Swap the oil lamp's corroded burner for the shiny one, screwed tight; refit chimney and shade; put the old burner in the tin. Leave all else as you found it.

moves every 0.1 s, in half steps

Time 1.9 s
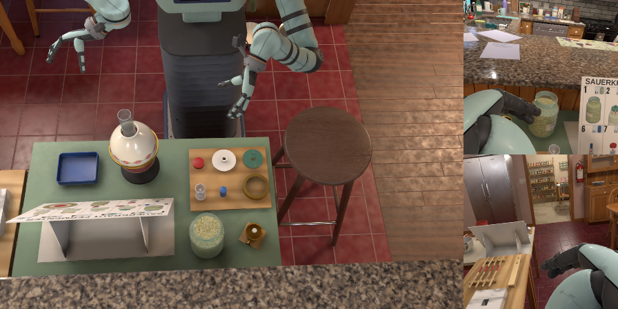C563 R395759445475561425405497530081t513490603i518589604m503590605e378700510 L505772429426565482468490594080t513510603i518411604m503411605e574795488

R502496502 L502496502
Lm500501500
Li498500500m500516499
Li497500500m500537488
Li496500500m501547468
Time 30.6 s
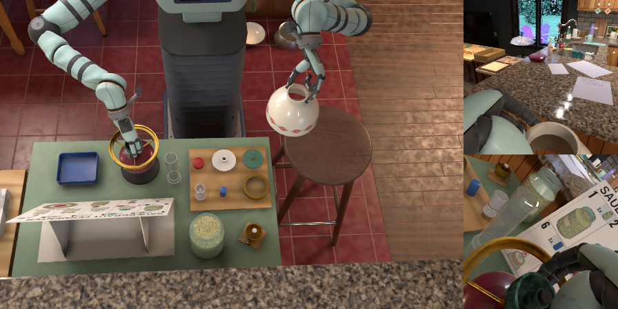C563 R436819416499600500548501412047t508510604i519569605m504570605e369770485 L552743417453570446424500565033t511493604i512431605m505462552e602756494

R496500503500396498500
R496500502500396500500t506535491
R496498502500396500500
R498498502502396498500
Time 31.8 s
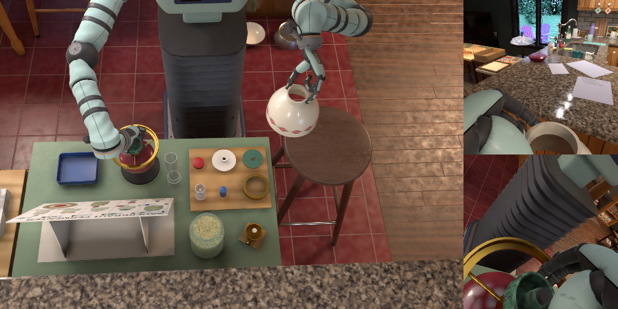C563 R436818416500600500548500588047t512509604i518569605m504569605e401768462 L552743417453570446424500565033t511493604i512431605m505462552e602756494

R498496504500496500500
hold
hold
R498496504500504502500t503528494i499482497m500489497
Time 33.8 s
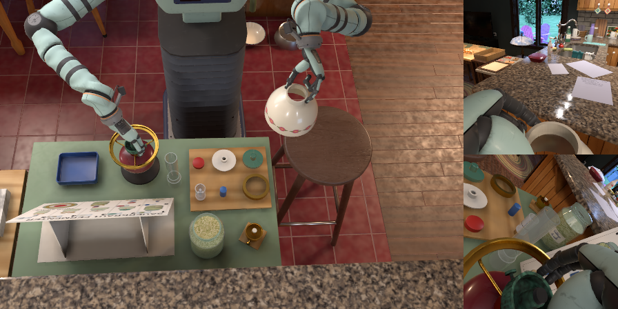C563 R435817416499600501566501425066t513500604i518578605m503579605e368765484 L552743417453570446424500565033t513493605i512431605m505462552e602756494

R504496502498598500500
R502496502498596500500
R502496502498598500500t500503500i500497500m500497500
R502496500498598502500t500505500i500495500m500495500 Lt501471495
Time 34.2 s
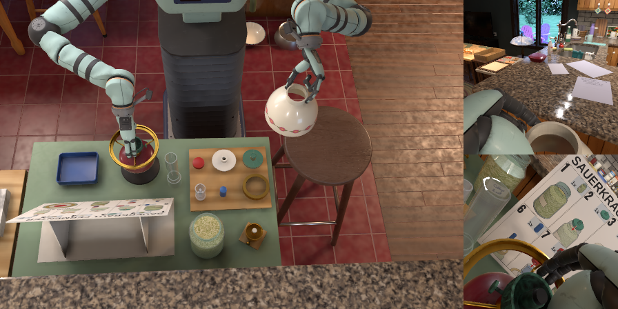C563 R436817416501600501498501400064t513501604i518577605m503577605e371766481 L552743417453570446424500565033t513493605i512431605m505462552e602756494

R500496502498598502500t500505500i500495500
R500496502500598502500t500505500i500495500m500495500
R502496502500590502500t500505500i500495500m500495500
R502498502500556504500t500505500i500495500m500495500
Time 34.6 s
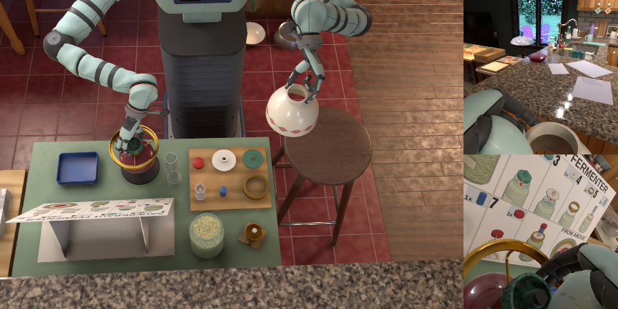C563 R436817416501600500436501424052t513507604i518571605m503571605e383769471 L552743417453570446424500565033t511493605i512431605m505462552e602756494

R500502502t500505500i499500500m500495500
R500502504t500505500i499497500m500498500
Rt502519498i499488499m500494499
R498500504500500500500t503531494i499478497m500490498
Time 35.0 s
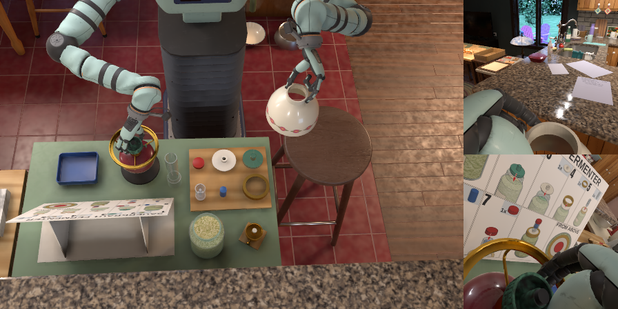C563 R436818416500600500433500426049t513509604i518571605m503570605e385769470 L552743417453570446424500565033t511493605i512431605m505462552e602756494

Rt503535491i499475495m500488497
R500500502t503536490i499474495m500486497
R500500502500494500500
R498500504500458500500
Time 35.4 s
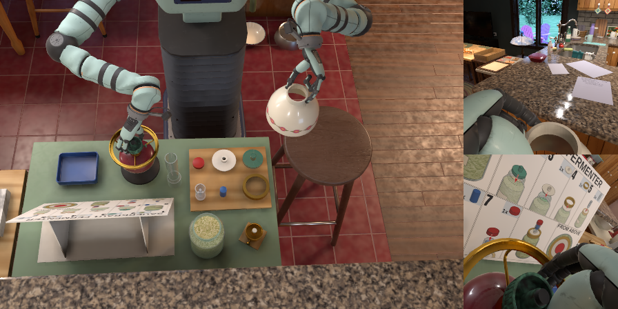C563 R436818416500600500437500422047t513510605i517570605m502569605e385769470 L552743417453570446424500565033t511493605i512431605m505462552e602756494

R498500504500420500500
R498500504500404500500
R498500504500400500500
R500500504500400500500
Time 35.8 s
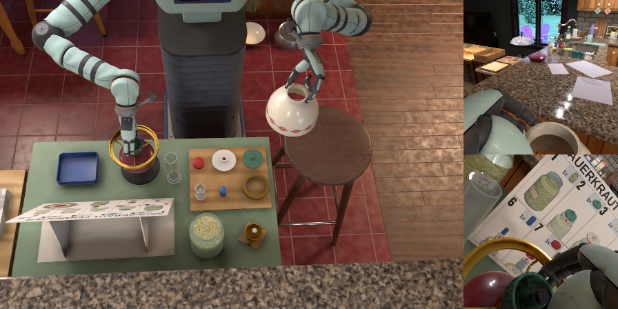C563 R436818416499600501504501400047t514510605i517570605m502569605e373769479 L552743417453570446424500565033t511493605i512431605m505462552e602756494

R500500504500400498500t500535489
R500500504500400498500
R498500504498402498500
R498500502498402498500
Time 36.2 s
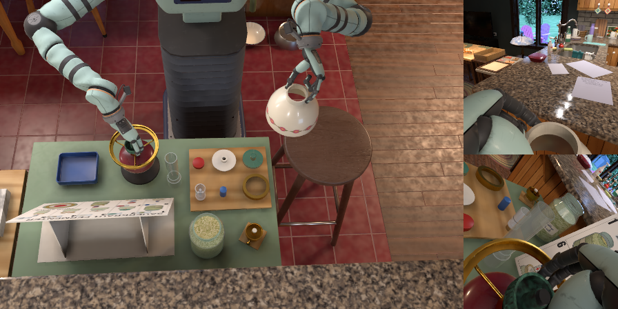C563 R436818416499600500571501430047t512511604i517570605m502569605e368765485 L552743417453570446424500565033t511493605i512431605m505462552e602756494

R498500502500402498500
R498500502500400500500
R498500500500400500500
R498500502500400500500
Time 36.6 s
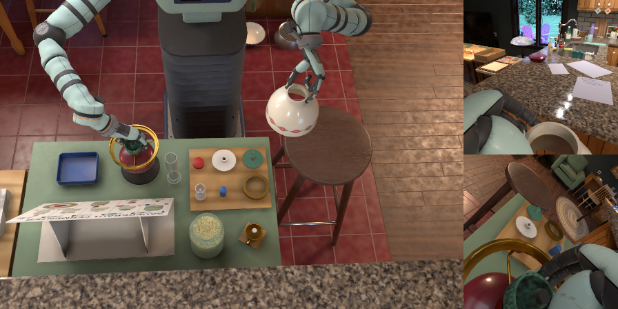C563 R435818416500600500600500497047t512510604i518570605m502569605e374769478 L552743417453570446424500565033t511493605i512431605m505462552e602756494

R500500502500400500500
R500500502500400500500
R500500502500400500500
R500500502500402502500
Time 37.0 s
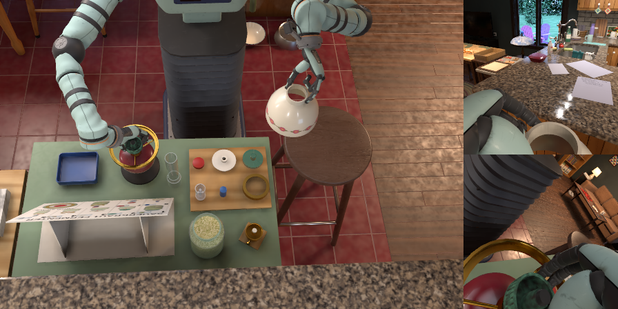C563 R435818416501600500575499567047t512510604i517570605m502569605e390769467 L552743417453570446424500565033t511493605i512431605m505462552e602756494

R500498502500408502500
R500498502500442502500
R500500504500480502500
R500500504
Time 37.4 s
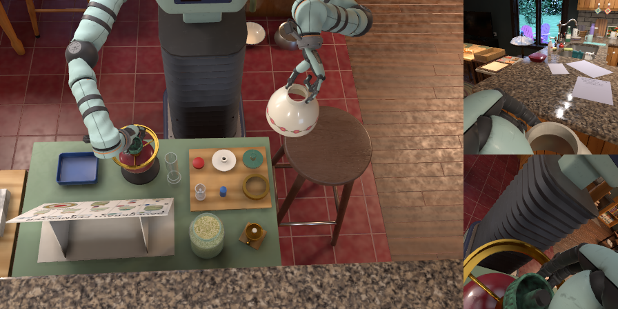C563 R435817416500600500548500588047t512510604i518570605m502569605e401767461 L552743417453570446424500565033t511493605i512431605m505462552e602756494

R500500504500498500500
hold
Rt501527494i500481497m502490498
R500500504500502500500t500510499i500493499m501497499
R500498504500506500500t500499500i500501500m500501500
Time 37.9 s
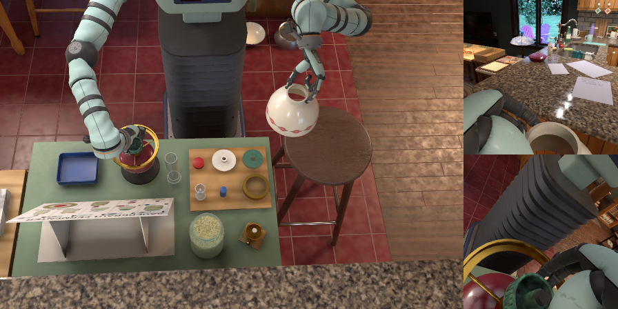C563 R435817416500600500548500588048t512509604i518570605m503569605e401767461 L552743417453570446424500565033t511493605i512431605m505462552e602756494

Rt500499500i499502500m499501500
R500496502t500499500i499502500m499502500
R502492502t500499500i500502500m500502500
R502492502498508500500t501495500i500505500m500506500
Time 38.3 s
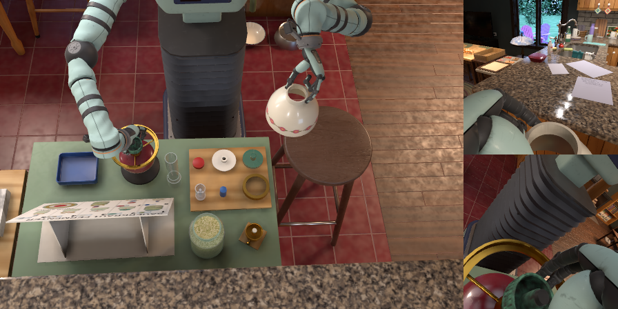C563 R436817416500600501550500587053t512506604i518572605m502571605e401767461 L552743417453570446424500565033t511493605i512431605m505462552e602756494

R500494502498542500500t501490500i500509500m501509500
R500496504500578500500t501493500i500507500m501506500
R498496504500594498500t501497500i500502500m501502500
R496496503500598498500i500498500e424508549
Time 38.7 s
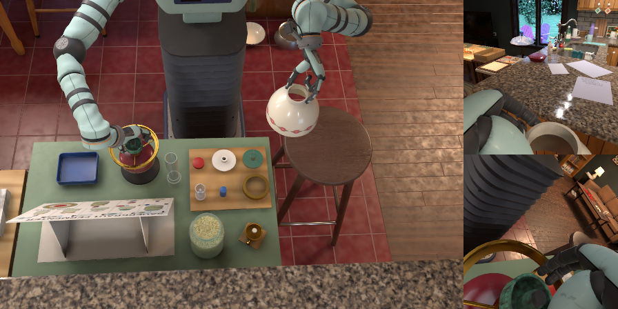C563 R436817416499600500585501553068t512499604i518580606m503579605e389769468 L552743417453570446424500566033t511493605i512431605m505462552e602756494

R498496504498598498500t500501500i500498500
R500496502498598498500
R500498502498598498500
R500496502498596498500
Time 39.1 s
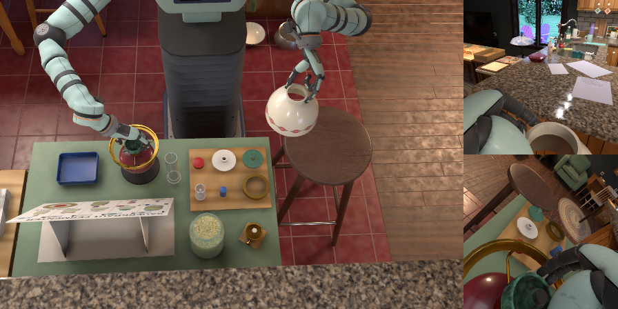C563 R435817416499600500598501480066t513500604i518578606m503578605e373768479 L552743417453570446424500565033t511493605i512431605m505462552e602756494

R502496502498596498500
R502496504498598498500
R502496504498598498500
R502496502498596498500
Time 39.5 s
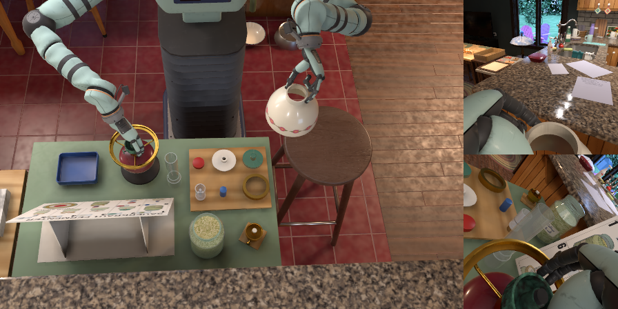C563 R435817416500600501559501419066t513500604i518578606m503578605e368763484 L552743417453570446424500565033t511493605i512431605m505462552e602756494

R502496502498596500500
R500496502498598500500t500504500i500498500m500497500
R500496500498600502500t500506500i500496500m500495500
R502496500500598502500t500506500i500496500
